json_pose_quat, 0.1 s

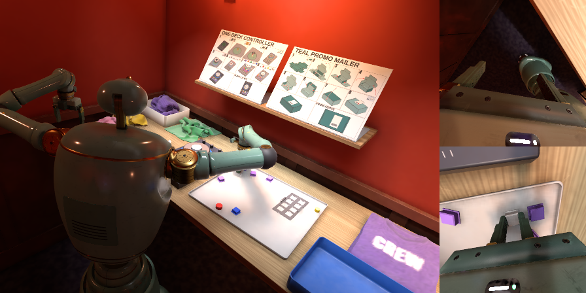R 505 -432 23, 0 0 -100, 90 -44 0, 25. L 366 399 199, 0 1 -100, 0 -100 -1, 110. Base. Camera -717 -453 826, 87 10 -49, 18 -98 11
{"right": {"position": [0.505, -0.432, 0.023], "rotation": [0.001, -0.848, -0.530, -0.001], "gripper": 0.025}, "left": {"position": [0.366, 0.399, 0.199], "rotation": [0.003, -1.000, -0.001, 0.001], "gripper": 0.110}, "base": [0.000, 0.000, 0.000]}

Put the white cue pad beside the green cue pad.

{"right": {"position": [0.505, -0.431, 0.025], "gripper": 0.000}}
